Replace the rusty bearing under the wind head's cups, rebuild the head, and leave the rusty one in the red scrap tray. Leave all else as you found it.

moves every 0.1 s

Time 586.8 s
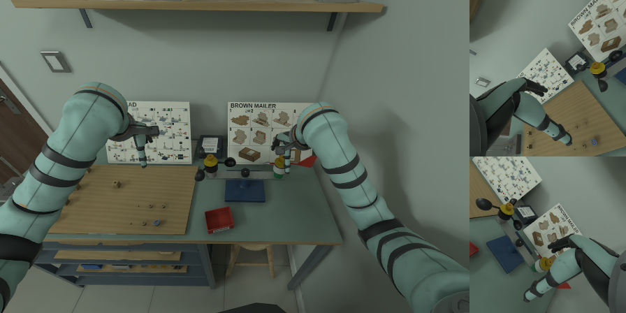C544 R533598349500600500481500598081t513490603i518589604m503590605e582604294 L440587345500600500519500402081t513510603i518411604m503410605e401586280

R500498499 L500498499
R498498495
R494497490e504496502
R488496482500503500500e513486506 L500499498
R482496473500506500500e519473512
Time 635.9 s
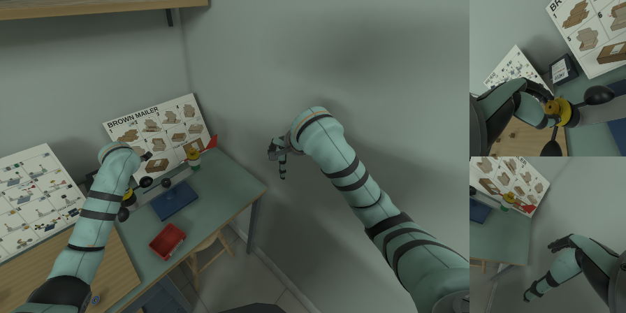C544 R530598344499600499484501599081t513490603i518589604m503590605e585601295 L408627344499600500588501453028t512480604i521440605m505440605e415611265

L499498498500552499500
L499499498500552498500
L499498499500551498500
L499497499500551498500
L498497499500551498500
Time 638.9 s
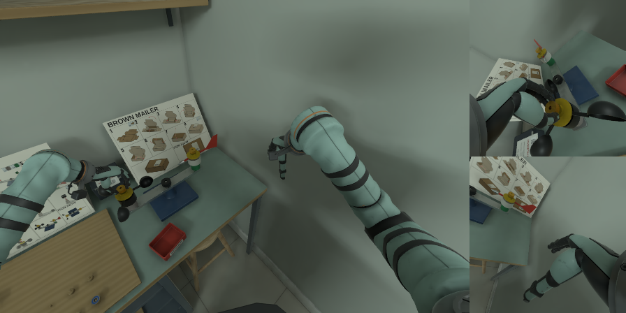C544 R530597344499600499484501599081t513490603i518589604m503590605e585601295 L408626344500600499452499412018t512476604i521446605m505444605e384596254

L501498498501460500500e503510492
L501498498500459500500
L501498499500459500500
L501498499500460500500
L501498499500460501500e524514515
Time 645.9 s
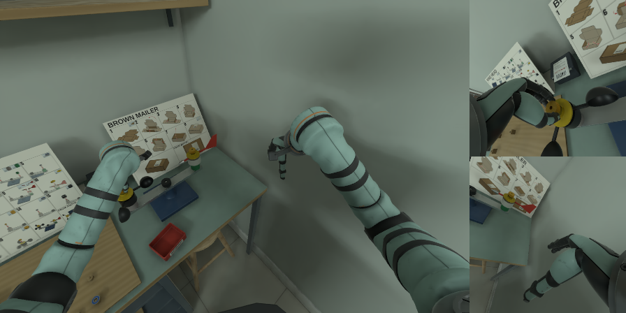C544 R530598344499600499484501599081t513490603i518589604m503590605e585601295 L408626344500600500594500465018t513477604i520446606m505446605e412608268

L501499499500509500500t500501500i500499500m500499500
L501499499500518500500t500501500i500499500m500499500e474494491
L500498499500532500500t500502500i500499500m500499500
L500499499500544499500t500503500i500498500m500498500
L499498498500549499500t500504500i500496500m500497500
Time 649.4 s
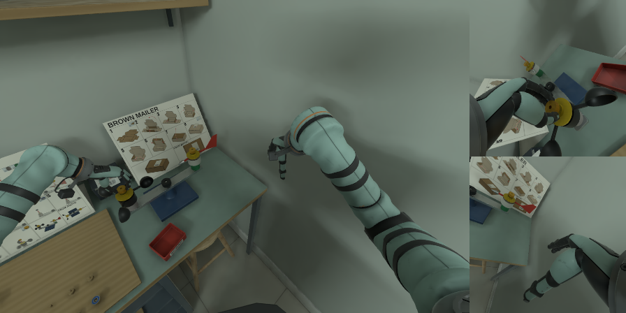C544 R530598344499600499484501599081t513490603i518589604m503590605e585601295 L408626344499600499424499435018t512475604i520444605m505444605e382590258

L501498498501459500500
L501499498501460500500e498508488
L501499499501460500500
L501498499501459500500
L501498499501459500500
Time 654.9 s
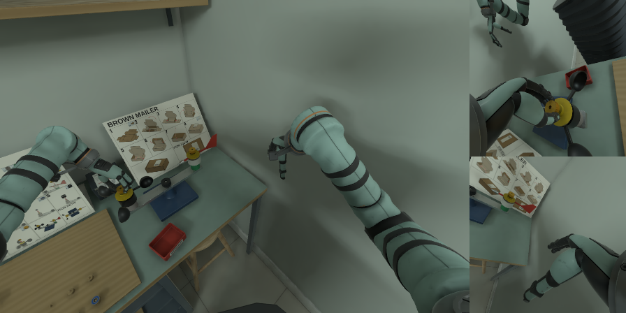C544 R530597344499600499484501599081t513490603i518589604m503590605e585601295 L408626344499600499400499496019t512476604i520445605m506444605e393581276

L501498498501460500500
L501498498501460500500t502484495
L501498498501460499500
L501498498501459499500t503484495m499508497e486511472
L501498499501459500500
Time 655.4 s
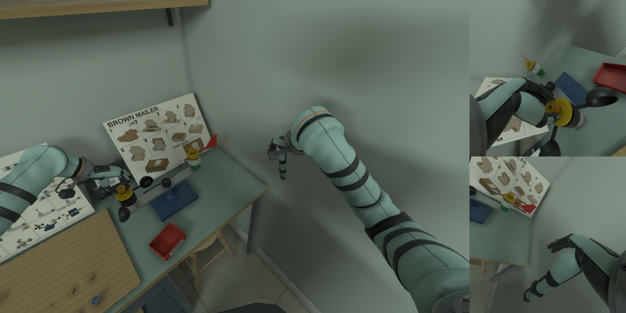C544 R530597344499600499484501599081t513490603i518589604m503590605e585601295 L408626344499600499431499428018t512475604i521445605m505444605e381587258

L501498499501460500500
L501498498501460500500
L501498499500460500500e500505493
L501498499500460500500
L501498499501459500500
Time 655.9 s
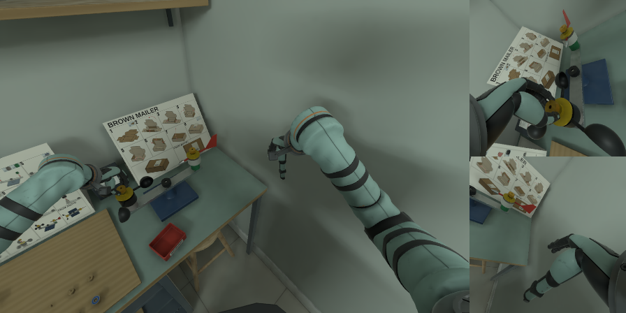C544 R530598344499600499484501599081t513490603i518589604m503590605e585601295 L408627344500600499499499400018t513475604i521444605m505445605e379590253

L501498499501459500500
L501498499500459501500
L501498499500460501500
L501498500500460501500
L501498500500459501500
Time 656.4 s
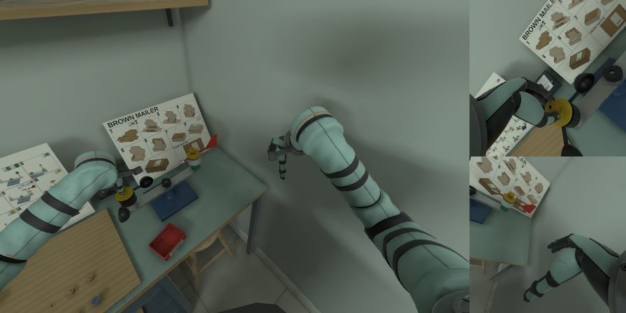C544 R530598344499600499484501599081t513490603i518589604m503590605e585601295 L408626344501600500568499427018t513475604i521444605m505445605e388596260

L501498499500460501500
L501498499500468501500
L500498499500477501500
L500498499499488501500
L500498499499496501500
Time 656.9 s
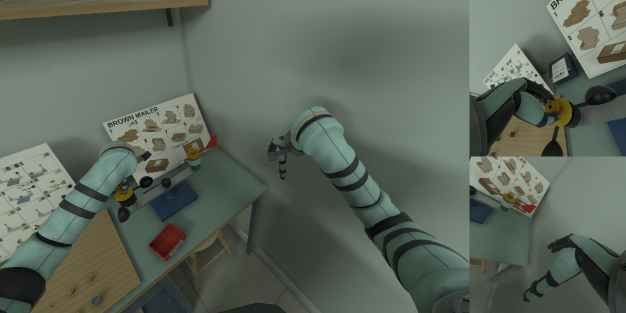C544 R530598344499600499484501599081t513490603i518589604m503590605e584601295 L408626344500600500593500463018t513475604i521444605m505445605e401601268

hold
hold
Lt501492498i499504499m500504499
L500498499500502500500t499500500i500501500m500501500
L500498499500509500500t500501500i500499500m500499500
L500499498500518500500t500501500i500498500m500498500
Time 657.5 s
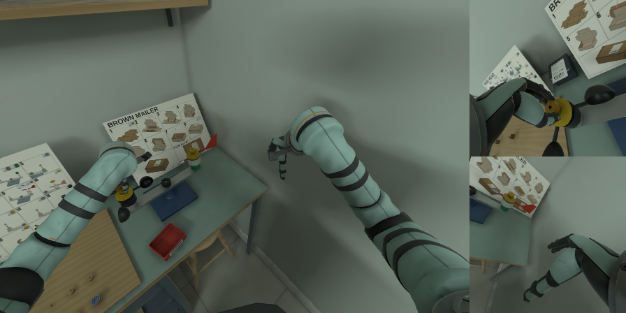C544 R530598344499600499484501599081t513490603i518589604m503590605e585601295 L408626344500600500592500460020t513477605i521444605m505444605e400601267

L500499498500532500500t500502500i500497500m500498500
L500498498500544499500t500502500i500497500m500497500
L499498498500550499500t500503500
L500498499500551499500
L500498499500551499500t500502500
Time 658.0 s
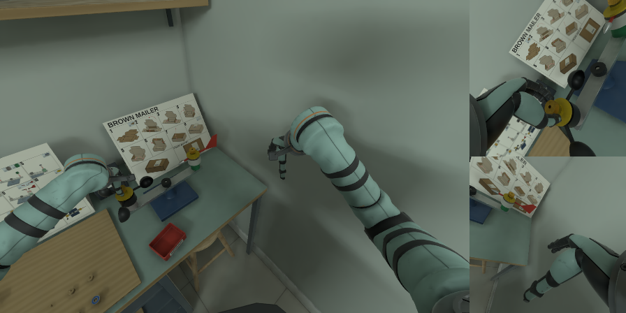C544 R530598344499600499484500599081t513490603i518589604m503590605e585601295 L408627344499600499534499406027t513480605i521440605m505440605e383593256

L499498499500551499500
L499498499500551499500i499500500
L499498500500550498500
L499497500500550498500e505497513
L500497500500551499500
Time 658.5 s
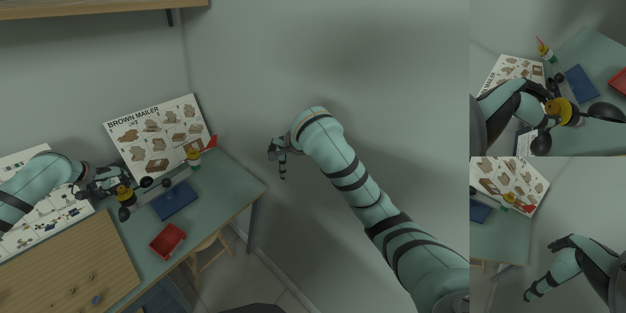C544 R530597344499600499484501599081t513490603i518589604m503590605e585601295 L408627344499600499443498418028t513481605i520440605m505440605e378586255

L501498500500551499500
L501498500500550499500
L501498500500550499500
L502497500499549500500
L502497499499541500500
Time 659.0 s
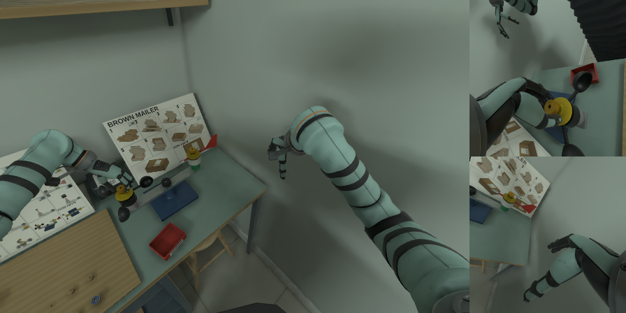C544 R530597344500600499484501599081t513490603i518589604m503590605e585601295 L408626344500600500400500498028t513481605i520440605m505440605e391581275

L502497498499529500500
L501498498500516501500
L501498498
hold
hold
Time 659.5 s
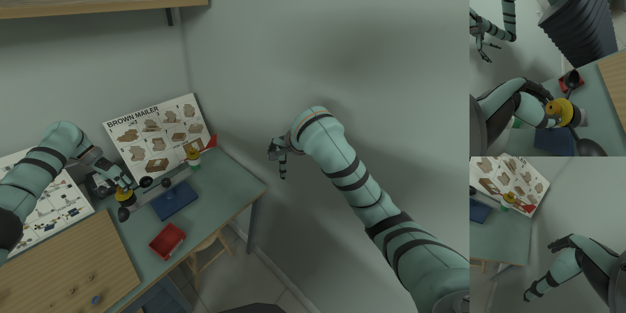C544 R530597344499600499484500599081t513490603i518589604m503590605e585601295 L408626344500600500403500526028t513481605i520440605m505440605e398576282

hold
hold
hold
hold
hold
Lt500497500i500503500m500503500
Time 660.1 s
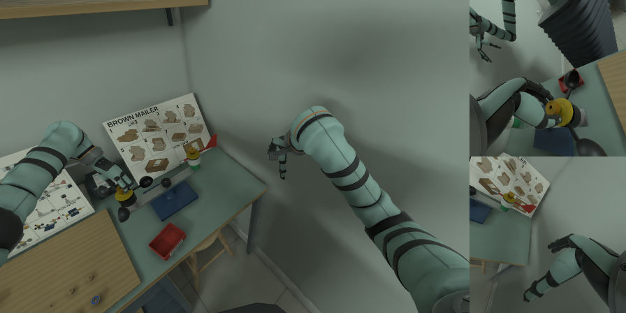C544 R530597344499600499484501599081t513490603i518589604m503590605e585601295 L408626344500600500403500526028t513481605i520440605m505440605e398576282

L501499498500499500500t500495500i500505500m500505500
L501499498500498500500t500495500i500505500
L501498498500496500500t499500500i500505500m501505500
L501498498500492500500t500501500i500501500m501505500
L500498498500485500500t500496499i500502499m500501499
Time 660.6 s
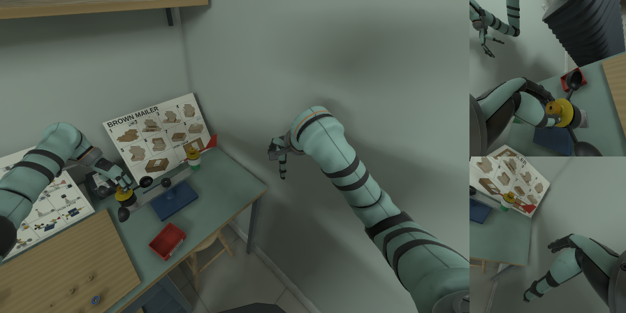C544 R530597344499600499484501599081t513490603i518589604m503590605e585601295 L408626344499600500401499516022t512480605i520445606m506446606e396578280

L500498498500474500500t501489497i500504498m499503498
L499498498500464500500t502482495i499507498m499505497
L500498498501459499500t503482495i499507498m500507497
L500498498501458499500i499508498
L501498498501458500500
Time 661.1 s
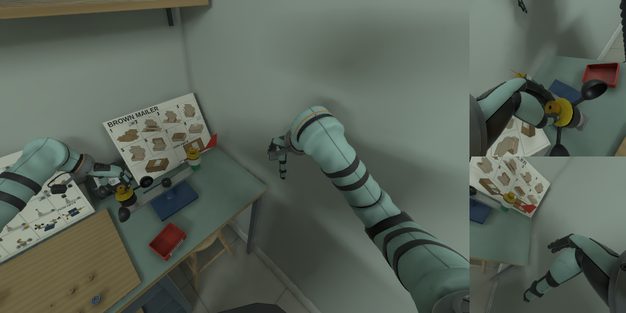C544 R530597344499600499484501599081t513490603i518589604m503590605e585601295 L408626344499600499410499456018t511476604i520446605m505445605e383585264

L501498498501458500500t504485496i498508498
L501498498501458499500m499508497
L501498498501458499500e492502483
L501498498501459500500
L501498498501459500500
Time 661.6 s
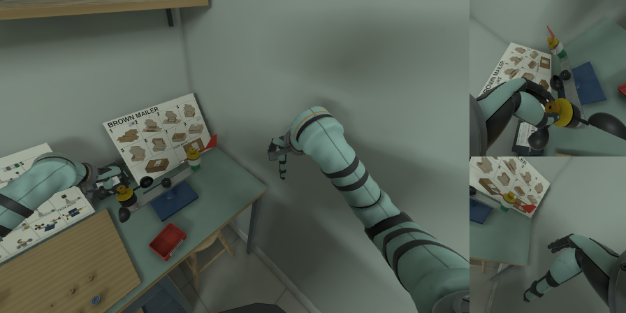C544 R530598344499600499484501599081t513490603i518589604m503590605e585601295 L408626344500600499476499403018t512476604i520445605m505445605e377586253

L501498499500458500500
L501498499500458500500
L502498499500458501500e515514514
L502498499500458501500
L501498499501457501500
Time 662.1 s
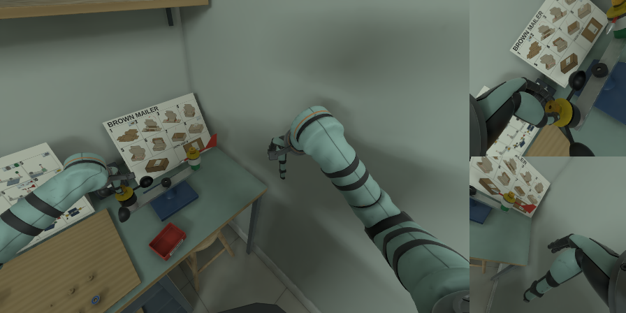C544 R530597344499600499484501599081t513490603i518589604m503590605e585601295 L408626344501600499552499414018t513476604i520445605m504445605e382591257

L501498499500458501500
L501498499500458501500
L501498499500459501500
L501498499500467501500
L501498499500476501500
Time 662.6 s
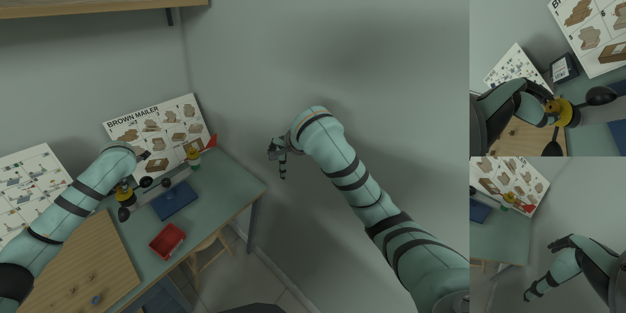C544 R530597344499600499484501599081t513490603i518589604m503590605e585601295 L408626344501600500595499468018t513476604i520445605m504446605e398598268

L501498499499487501500
hold
L501498499500499501500i499510497m500507498
Lt502490498i499507498m501504499
hold
Lt501493498i499506498
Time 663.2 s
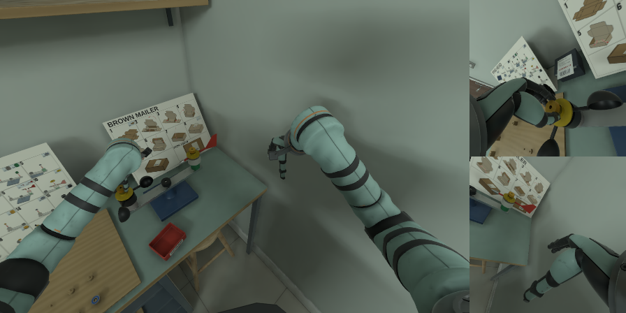C544 R530597344499600499484501599081t513490603i518589604m503590605e585601295 L408626344499600500597500475019t513477605i520445605m505445605e402599271

L501498499500501500500t500497499i500502499m499502499
L501498499500502500500t500500499i500499500m499500500
L501498499500509500500t500501500i500499500m499499500
L501498499500518500500t500501500i500498500m500498500
L500499498500533499500t500502500i500498500m500498500
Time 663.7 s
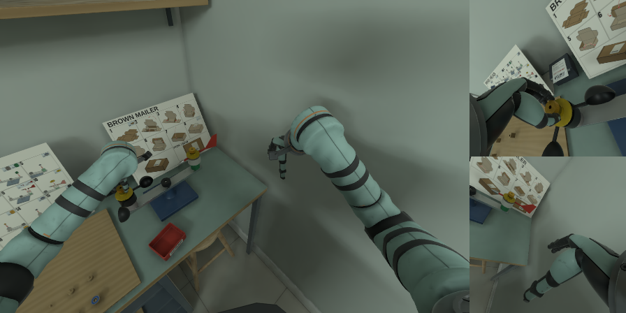C544 R530597344499600499484501599081t513490603i518589604m503590605e585601295 L408626344499600499590500455023t513478604i521442605m504442606e398598269

L500499498500546499500t500503500i500497500m500497499
L499498498500552499500
L499498498500553499500
L499497499500553499500
L499498499500553499500m501500500
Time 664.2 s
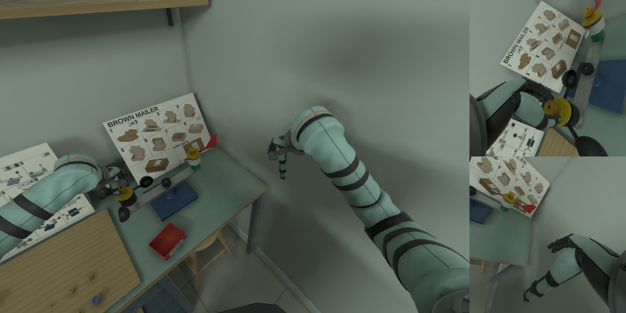C544 R530597344499600499484500599081t513490603i518589604m503590605e585601296 L408626344499600498513498401028t513481604i521440605m504440605e380589255

L499498500501552499500
L499498500501552498500
L499497500500552498500i499500500
L499497500500552499500
L500498500500553499500
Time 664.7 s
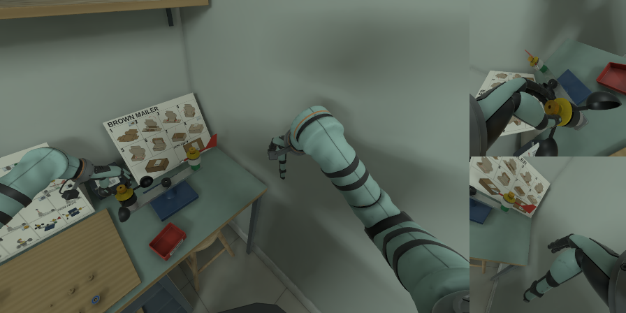C544 R530597344499600499484500599081t513490603i518589604m503590605e585601295 L408626344499600499431499427029t513481604i520440605m505440605e378584257

L501498500499553499500
L502497500499553499500
L502497499500551499500
L502497499500542500500
L502497499499530501500
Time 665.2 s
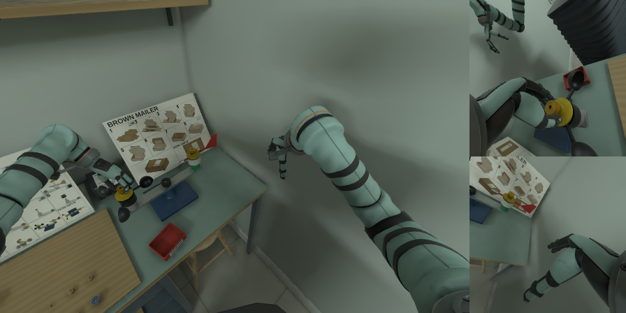C544 R530597344499600499484501599081t513490603i518589604m503590605e585601295 L408626344500600500401500517029t513481604i520440605m505440605e393578277

L501497498499516501500
hold
L501498497500501500500
hold
hold
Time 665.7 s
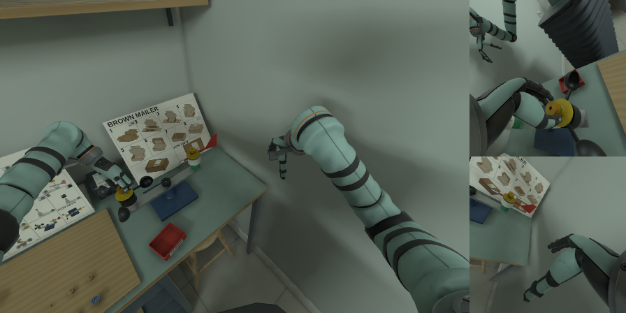C544 R530597344499600499484501599081t513490603i518589604m503590605e585601295 L408626344500600500403500526029t513481604i520440605m505440605e397576282

L500499499t500498500i500503500m500502500
L500499499500499501500t500495500i500505500m500504500
L501498499500498501500i500505500
L501498498500497500500t500496500i500505500m500504500
L500498498500492500500t500501500i500501500m500504500
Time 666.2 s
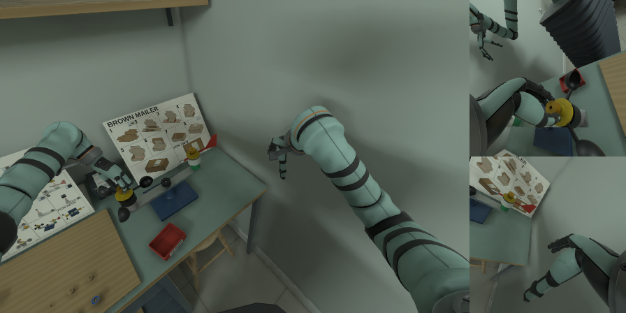C544 R530597344499600499484501599081t513490603i518589604m503590605e585601295 L408626344500600500402500521021t513478605i520444606m505444605e397576281

L500498498500485500500m500502501
L500499498500474500500t501493499i500504499m500501500
L500499498500465500500t501486497i499507498m500504498
L500498498501461500500t502482495i499509498m500506497
L500498498501460499500
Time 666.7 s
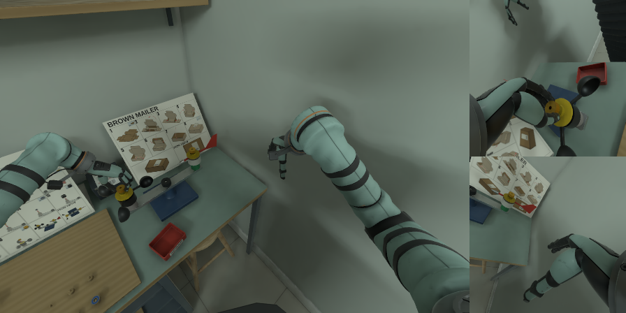C544 R530597344499600499484501599081t513490603i518589604m503590605e585601295 L408626344499600499407498465019t512476604i520445606m505445605e385582268

L500498498501459499500t503483495i499510497m500508497
L501498498501459500500t503484495
L501498498501460500500
L501499498501460499500
L501498499501460500500
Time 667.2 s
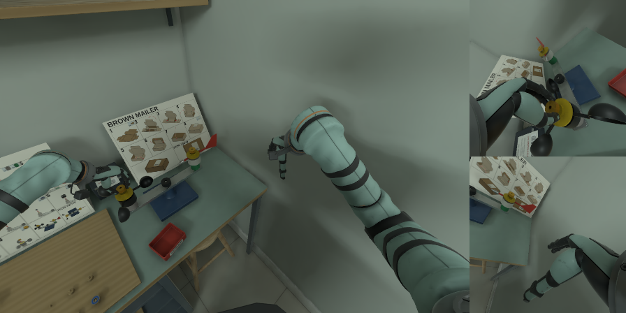C544 R530597344499600499484501599081t513490603i518589604m503590605e585601295 L408626344500600499457499410018t512476604i521446605m506445605e376582254

L501498499500460500500e500503496
L501498499500459500500
L501499499501459500500
L501499499501460501500t504484495
L501498499500460501500
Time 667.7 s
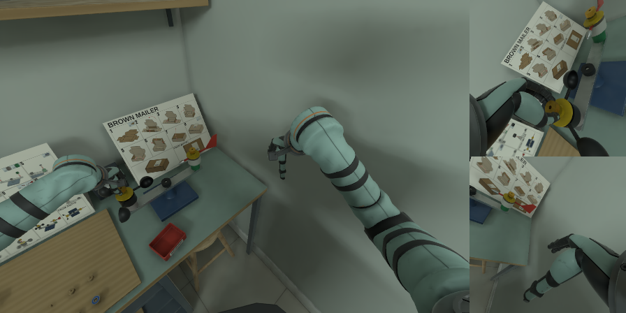C544 R530598344499600499484501599081t513490603i518589604m503590605e585601295 L408626344500600499531499405018t512476604i521445605m506445605e378585255

L501498499500459501500
L501499499500459501500
L501499499500459501500
L501498499500461501500
L501498500500468501500
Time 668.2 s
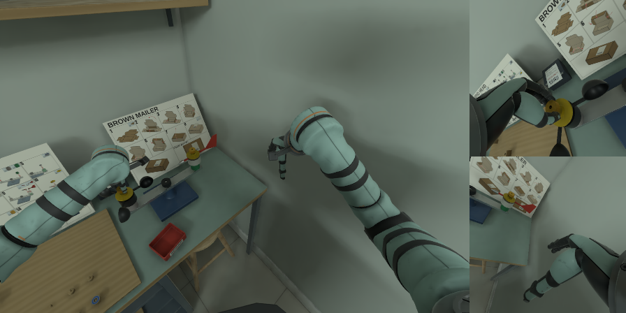C544 R530598344499600499484501599081t513490603i518589604m503590605e585601295 L408626344501600500587499451018t513476604i521445605m506445605e390591266

L501498500500477501500
L501499499500487501500
hold
hold
Lt503488497i498508498m499506498
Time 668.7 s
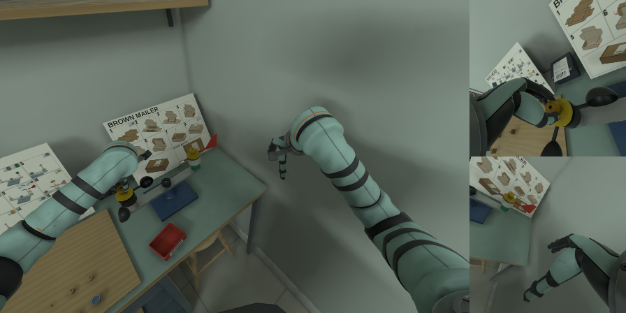C544 R530598344499600499484500599081t513490603i518589604m503590605e585601295 L408626344500600500594500465018t513476604i521445605m506445605e395593270

L501498499499502500500t501496499i499503499m500502499
L501498499500509500500t500501500i500499500m500499500
L501499499500518500500t500501500i500499500
L500499499500528500500t500502500i500498500m500498500
L500498498500535500500t500502500i500498500m500498500
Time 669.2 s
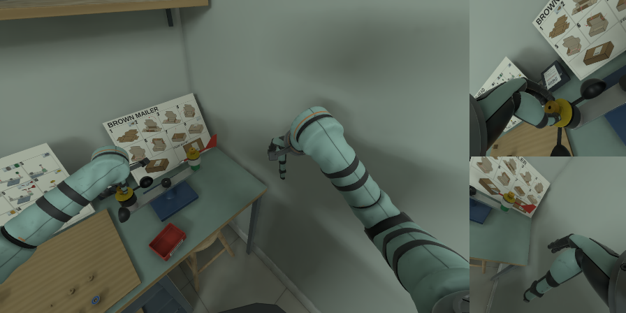C544 R530598344499600499484501599081t513490603i518589604m503590605e585601295 L408626344499600499577500437023t513478604i521443606m505442606e389592266

L500498498500538499500t500504500i500497500m500497500
L500498498500539499500
L499498499500539499500t500502500i500497500
L499498499500538499500i500499500
L499498499501531499500i499499500
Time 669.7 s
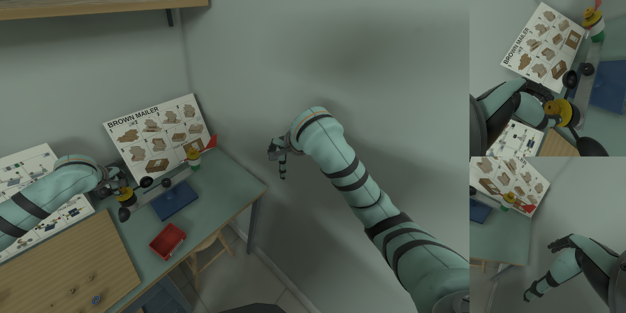C544 R530598344499600499484501599081t513490603i518589604m503590605e585601295 L408626344499600499517499401029t513481604i521440606m505440606e378586256

L499498499501522499500t499500500
L500498499500512499500i499500500
hold
L500499499500500500500
L500499499
Lt500497500i500504500m500503500
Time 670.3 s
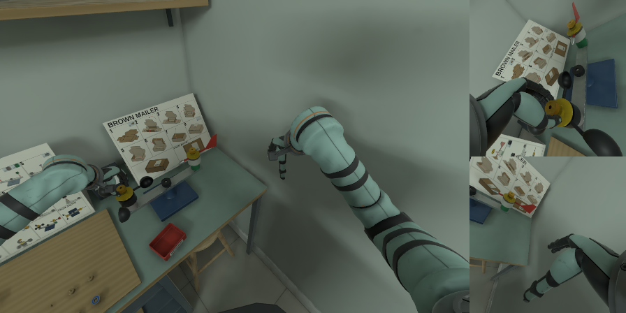C544 R530598344499600499484501599081t513490603i518589604m503590605e585601295 L408626344500600500502500400029t512481604i520440606m505440606e376584254

L501498499t500495500i500506500m500506500
L501498499500499500500t500495500i500506500
L501498499500498500500t500496500i500507500m500506500
L501499499500496500500t500499500i500503499m500502499
L500499499500492500500t501495498i499504498m500503498
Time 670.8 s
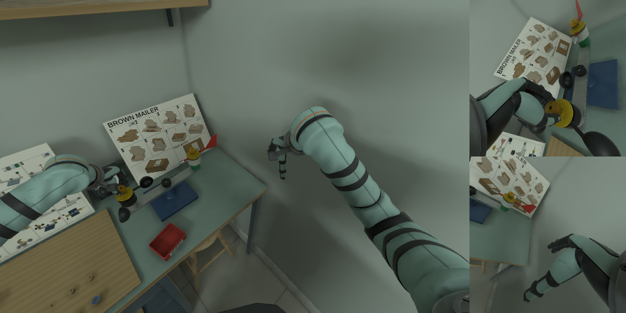C544 R530598344499600499484501599081t513490603i518589604m503590605e585601295 L408626344500600499507499400021t512478605i520445606m505445606e377584254

L501498498500486500500t501490497i499505498m500505497
L501498498500475500500t502487496i499506498m500506497
L501497499500465500500t502489497m500506498
L501497499500461501500i499507498
L501497499501460501500
